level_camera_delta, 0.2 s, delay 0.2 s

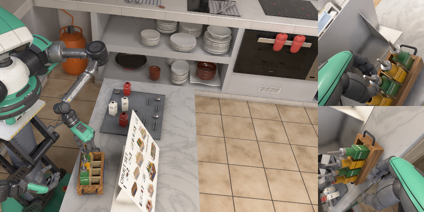R -362 1093 782, 30 7 95, 63 74 -26, 30, tips 15 24 125, 21 70 125, 4 69 125, -12 70 122, -28 72 109. L -241 1063 888, 3 100 1, -91 3 42, 18, tips 15 -29 124, 24 -63 126, 6 -60 125, -10 -43 56, -22 -42 51. Base. Camera 1232, 6 66 75, 100 -9 0

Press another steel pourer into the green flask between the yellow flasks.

R500500500500500500501t500500500m500500500r500500500l500499500 L500503500500500500485t504477492i497515495m500510496r500500500l501501500 B500500500
